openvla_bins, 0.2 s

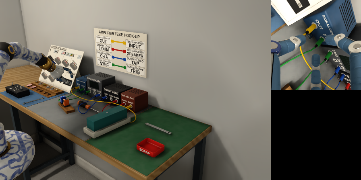R -432 -65 1660, 48 45 76, 88 -23 -42, 40, tips 0 -28 147, 24 14 147, -24 14 147. Base. Camera 631, -1 -94 -35

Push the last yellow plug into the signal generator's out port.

126 110 99 120 125 135 79 128 128 128 128 128 128 128 128 128 128 128 128
